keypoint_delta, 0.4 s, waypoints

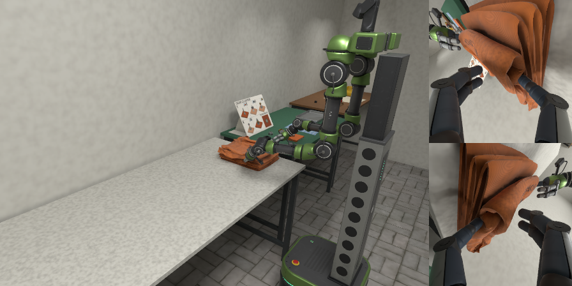R 419 773 2004, -82 39 -42, 5 -68 -73, 62, tips 0 -40 146, 12 38 146, -12 38 147. L 266 772 1811, 15 39 91, -71 68 -18, 61, tips 0 40 145, 12 -38 146, -12 -38 147. Base. Camera 1670, 1 36 93, 100 -3 0

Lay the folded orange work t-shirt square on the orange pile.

R496494497504510502504506493t500500499i500500500m500500500 L501494504499511493508509497t500499500i500500500m500500500 B500500500
